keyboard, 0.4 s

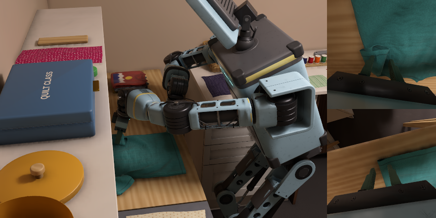R 15 956 1429, -22 97 -5, 17 -1 -99, 34. L -196 950 1344, -25 97 3, -9 0 -100, 40. Base. Camera 990, 0 52 86, 100 1 0

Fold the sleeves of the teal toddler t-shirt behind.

R> a1 f13 s1 L> a1 f15 w1
